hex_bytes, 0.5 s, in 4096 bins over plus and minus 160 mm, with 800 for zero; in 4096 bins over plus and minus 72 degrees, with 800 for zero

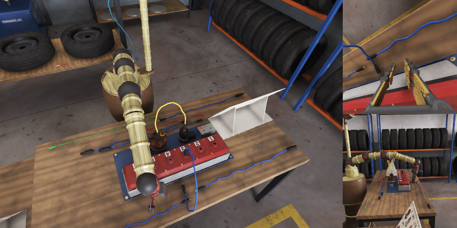R -39 992 339, 15 97 18, -99 14 4, 28. Base. Camera 1059, 1 75 66, 100 -1 0

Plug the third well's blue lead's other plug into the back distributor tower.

61436891E7FA7EE7CBC91800800800
